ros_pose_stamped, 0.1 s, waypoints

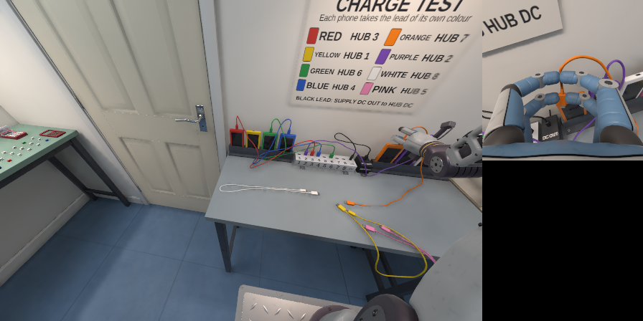R 917 -367 1057, 96 -18 -23, -23 -95 -19, 0, tips 18 -10 131, 18 3 131, -18 11 130, -18 -13 130. Base. Head 9 42. Camera 282 203 1415, 73 11 -67, 15 -99 0
pose: {position: {x: 0.9172, y: -0.3670, z: 1.0574}, orientation: {x: -0.771, y: 0.151, z: -0.619, w: 0.004}}
gripper: {position: 0.0000}
thumb: {thumb_x: 0.0180, thumb_y: -0.0098, thumb_z: 0.1314}
index: {index_x: 0.0184, index_y: 0.0033, index_z: 0.1306}
middle: {middle_x: -0.0184, middle_y: 0.0108, middle_z: 0.1298}
ring: {ring_x: -0.0184, ring_y: -0.0127, ring_z: 0.1301}
base: {forward: 0.0000, left: 0.0000, turn_left: 0.000}
head: {pan: 0.151, tilt: 0.740}

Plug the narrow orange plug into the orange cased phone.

pose: {position: {x: 0.9291, y: -0.3727, z: 1.0615}, orientation: {x: -0.741, y: 0.094, z: -0.664, w: -0.002}}
thumb: {thumb_x: 0.0181, thumb_y: 0.0054, thumb_z: 0.1203}
index: {index_x: 0.0184, index_y: -0.0184, index_z: 0.1132}
middle: {middle_x: -0.0184, middle_y: -0.0096, middle_z: 0.1159}
ring: {ring_x: -0.0184, ring_y: 0.0083, ring_z: 0.1161}
base: {forward: 0.0000, left: -0.0004, turn_left: 0.000}
head: {pan: 0.150, tilt: 0.740}
